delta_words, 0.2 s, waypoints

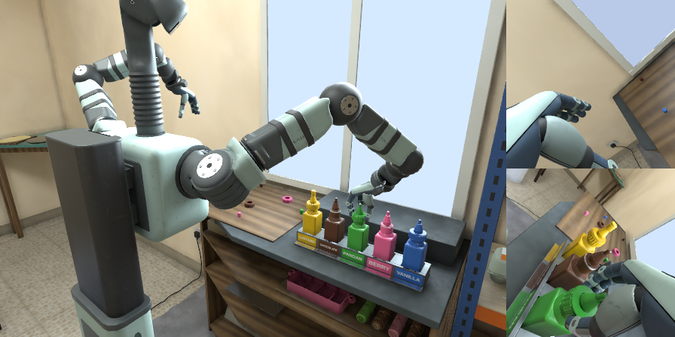R 302 443 870, -1 100 -1, -58 0 81, 35, tips 13 15 104, 20 62 106, 5 62 105, -8 34 53. L -252 199 1276, 0 100 0, -50 0 -86, 81, tips 13 10 103, 18 -89 104, 3 -89 105, -11 -90 102. Base. Camera 593, -1 32 95, 100 2 0

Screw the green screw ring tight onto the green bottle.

R right 1 down 1 near 1 cw 18 close 15t501522494i499487497m500488496r500500499 L right 0 tipaway 0 B500500500
